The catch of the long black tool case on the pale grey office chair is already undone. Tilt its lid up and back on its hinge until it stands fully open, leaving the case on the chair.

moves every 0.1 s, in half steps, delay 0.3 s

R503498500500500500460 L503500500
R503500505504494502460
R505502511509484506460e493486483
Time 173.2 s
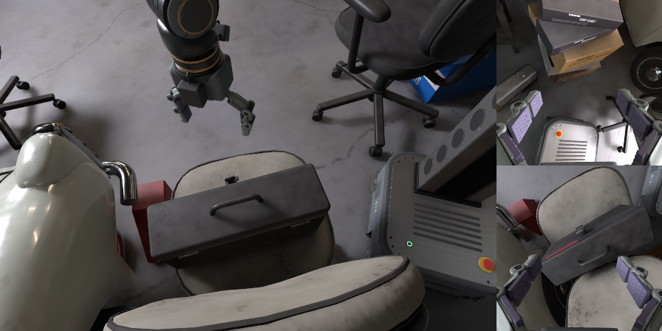C560 R481599325500600500596500471106e532484350 L692598230463574444408461509106e751526328

R507508517514474510460e491480477
R508512521518464512460e493484483
R508514521521460512460e498496494
R508512519521458512469e500500500
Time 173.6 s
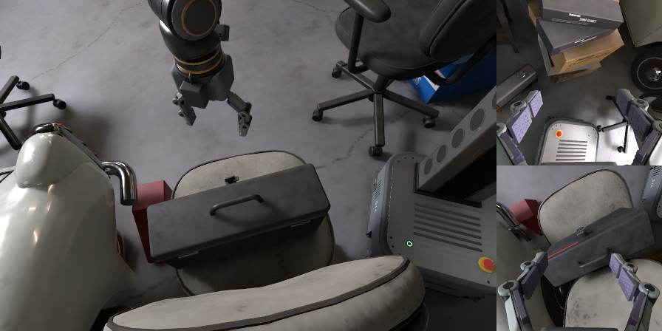C560 R482600327498600504597503477078e532483349 L693598230463574444408461509106e751526328

R507510517521456512500e500500500 L501498502
R506508515519456513500e500498500
R505508514519454513500e500498500
R505508511517454515500e501500502
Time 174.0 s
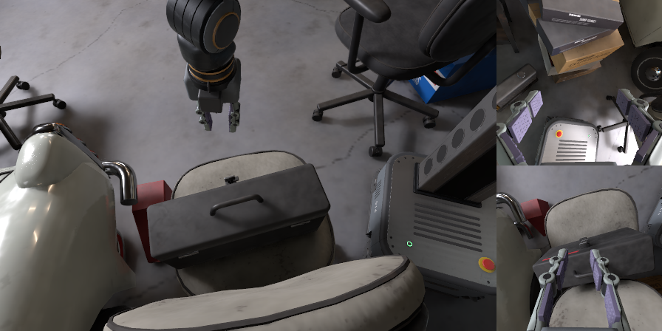C560 R483603330489599513599511500033e531482348 L692599230463574444408461509106e751527328

R504508509516454513500e503504508
R502506506515454514500e502502506
R502504503515454514500
R501504502513454515500
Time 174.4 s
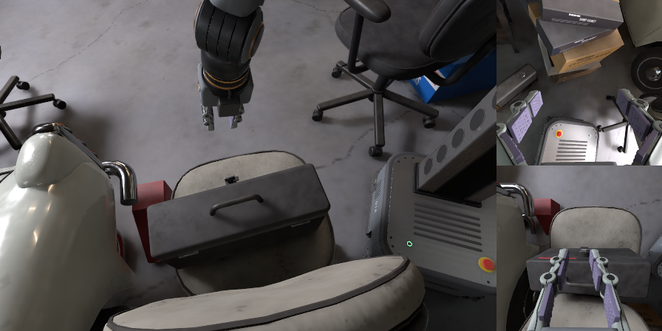C560 R483604332478596519595517526033e531482348 L692598230463574444408461509106e751527328

R502504499512454514500e498494490
R504504495511452512500
R506504491509452513500e504504509
R506504488507452514500e509512528
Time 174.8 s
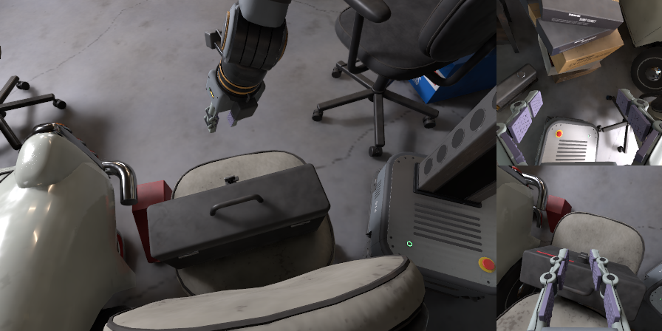C560 R483606332464592519582521553033e532482349 L692598230463574444408461509106e750527328

R507504485506452515500e514518537
R507502483503452515500e515518536
R511502478501452516500e515520536
R512502475501452516500e518520536
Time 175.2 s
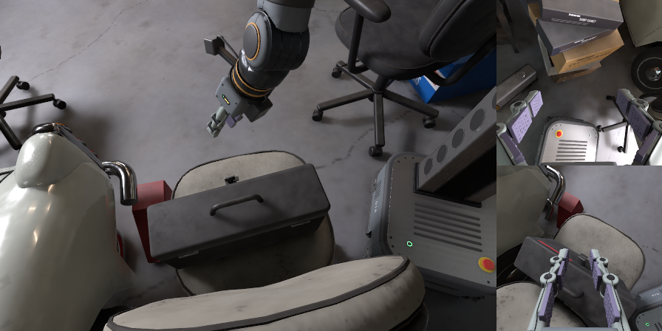C560 R484607330454588512563524574033e532483351 L692598230463574444408461509106e750527328

R515504470499452516500
R518502466497452517500
R521502461493452517500
R525500458491452518500
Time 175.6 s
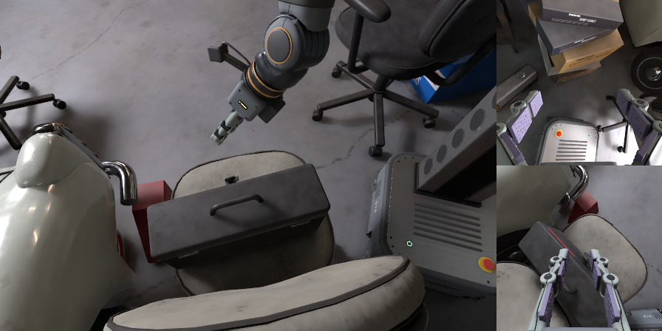C560 R485607327446584501543527586033e535486357 L692598230463574444408461509106e750527328

R528500456489454520500
R533498453488454521500
R538498449488456521500
R542496449489454522500
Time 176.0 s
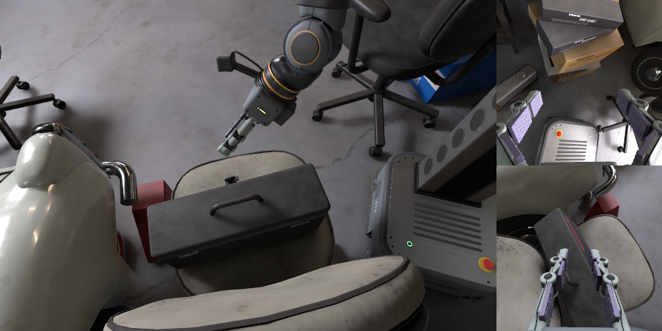C560 R488608321440578483517533593033e539491363 L692598230463574444408461509106e750527328

R542496451490458521500
R541496457491462518500
R532496468493472515500
R521496481
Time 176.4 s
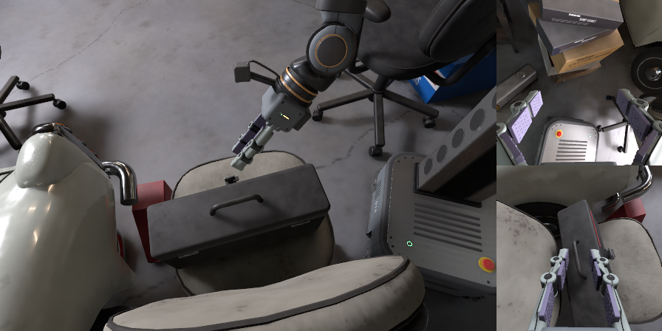C560 R494608313438570464490539592033e545497370 L692598230463574444408461509106e750527328

R510496490498492504500
hold
R502498499
hold
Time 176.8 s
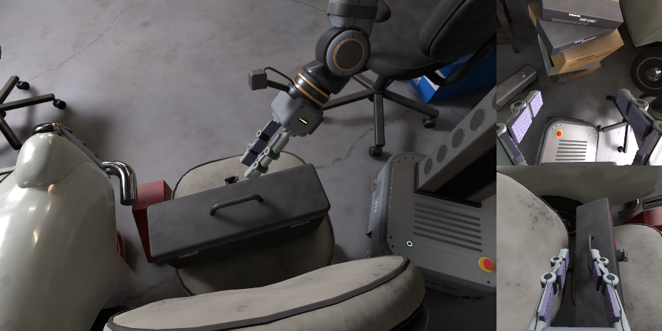C560 R498607309439565455477541589033e549501373 L692598230463574444408461509106e750527328

hold
R501504502 L503504500
R501516502e501520502 L502516499e500518500
R502534499e503538500 L502536499e500536500
R502552499e507558503 L500554500e496554501
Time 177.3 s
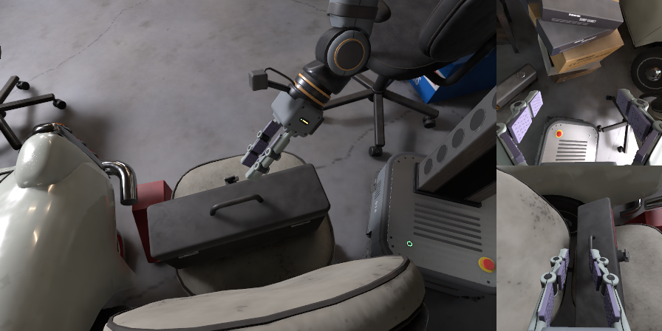C560 R498607308439565454477541588033e549501373 L692598230463574444408461509106e750527328

R502564499e512572504 L500564500e492560503
R500564500e511570505 L500564500e494560502
R501558502e504562502 L503560500e498558501
R503554500e500556500 L503556500e500556500
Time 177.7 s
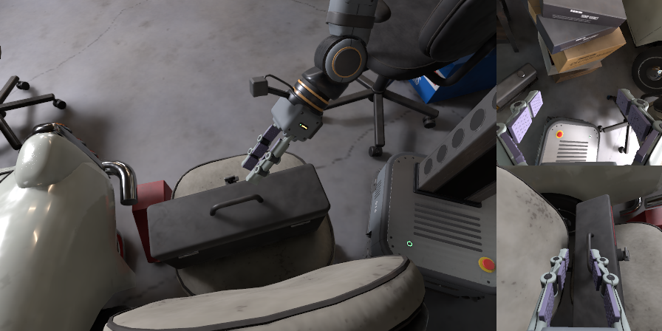C560 R498613308439565454477541588033e551509374 L693604230463574444408461509106e750533328

R503550500e497550500 L503552500e504554499
R502540499e484536494 L500542500e510548498
Re484518494 Le510532498
hold
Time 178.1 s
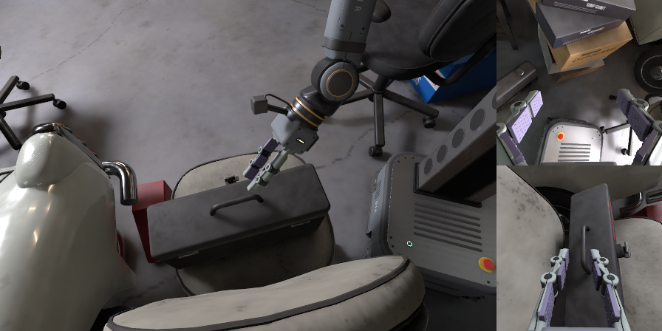C560 R498623309439565454477541588033e551519374 L693614230463574444408461509106e749542328

hold
L503502500
hold
hold
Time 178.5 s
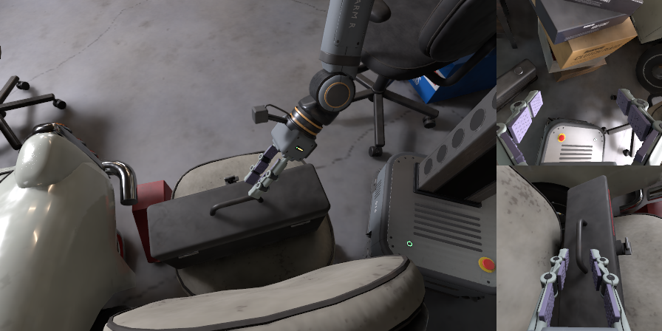C560 R498627308439565454477541588033e549521373 L692618230463574444408461509106e750546328

hold
R493506493
R483516485
R471526476
R466534472
R468534471
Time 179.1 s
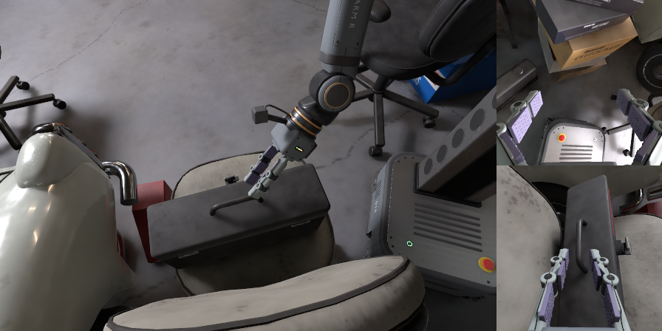C560 R497628308439565454476540588033e550523373 L693618230463574444408461509106e750546328

R470532475
R475526478
R480520482
R488514489
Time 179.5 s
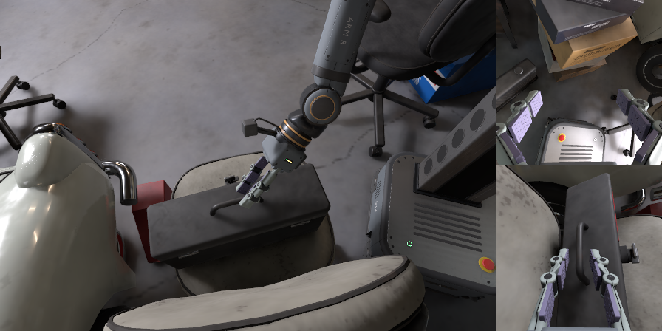C560 R492633304439565454476541588033e555533371 L692618230463574444408461509106e750546328

R494506495
R499502498
R499500498498498501468
hold
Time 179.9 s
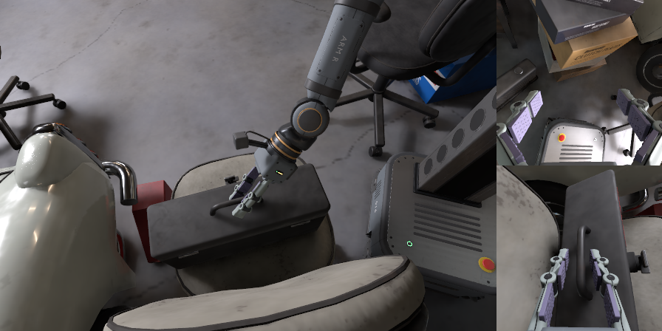C560 R489636301439565454477541588032e557538368 L693618230463574444408461509106e750546328

hold
R502502499500500500500
hold
R502498499
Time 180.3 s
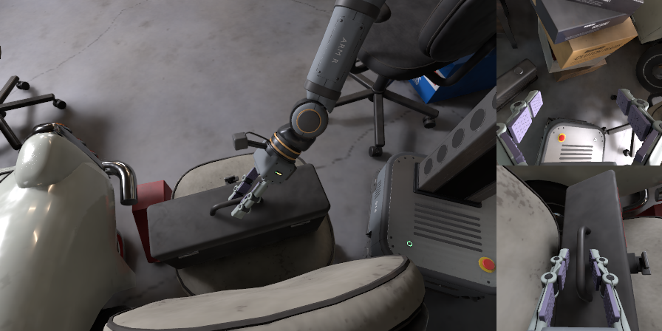C560 R488637301439564453476541588017e557539368 L693618230463574444408461509106e750547328

hold
hold
R500496507
R499494516
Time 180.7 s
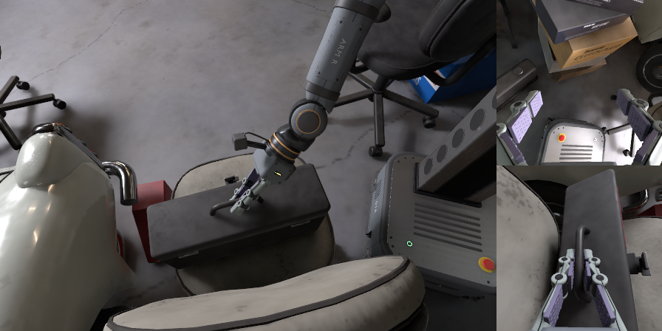C560 R488637301439564454476541588012e557539368 L693618230463574444408461509106e750547328

R496494525
R493492529503500500500
R494488519511500505500
R498484501523500508500
R503480483534502513500
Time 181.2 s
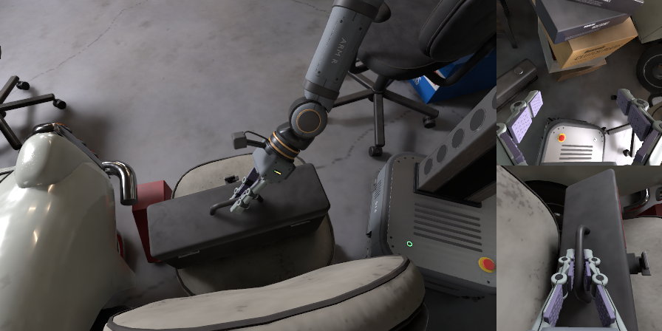C560 R488636303440564453476542588012e557537369 L692619230463574444408461509106e750547328

R510476469541500513500
R516476460545500512500
R516478457548498513500
R518476456547498511500
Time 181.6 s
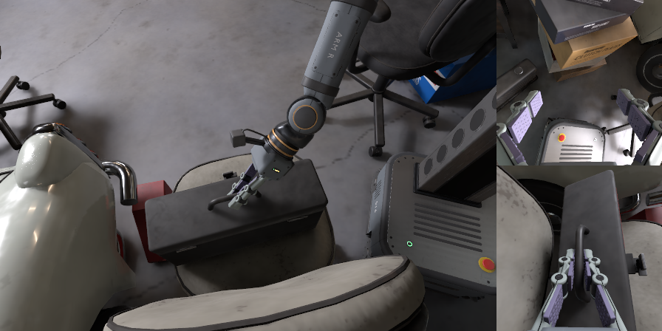C560 R488635302436568464475526593012e555536368 L692618230463574444408461509106e750547328

R517478459545498512500
R517480461542498512500
R516490460540498511510
R514492461537500511500
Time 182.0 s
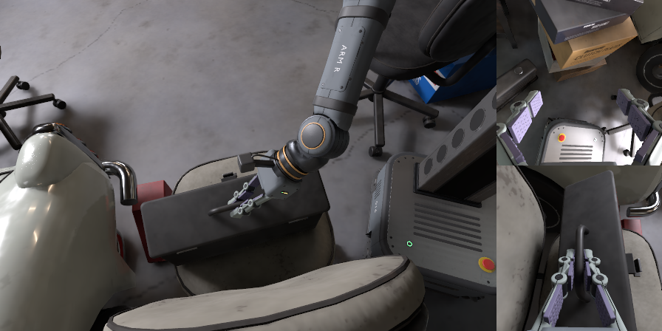C560 R489633296432571481474502597012e557542363 L692618230463575444408461509106e750547328

R514494461531500510500
R516498460522500507500
R515502455
R518508449494498499500
